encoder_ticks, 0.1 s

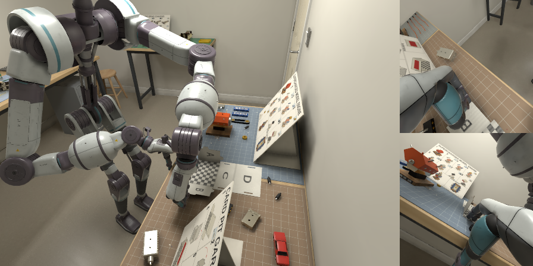R joints 17 33 -40 126 -17 -49 46, 540 -45 -14, 43 13 -89, 86 26 45, 119, tips 21 -14 152, 30 125 155, 6 130 155. L joints 94 3 -98 70 83 -66 -17, 672 -204 23, -3 42 -91, -7 90 42, 0, tips 30 -54 100, 26 -59 153, 8 -55 93. Torso joints 510. Base. Camera 1037 -635 702, -45 68 -58, 85 53 -4
2243,2429,1589,3478,1859,1489,2573,119,21,-14,152,30,125,155,6,130,155,3122,2081,938,2848,2988,1297,1850,0,30,-54,100,26,-59,153,8,-55,93,510,0,0,2048

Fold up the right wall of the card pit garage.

2250,2428,1587,3473,1874,1470,2568,106,21,-14,152,27,113,157,6,130,155,3126,2105,941,2878,2986,1293,1855,0,30,-54,101,26,-59,154,8,-54,93,510,0,0,2048
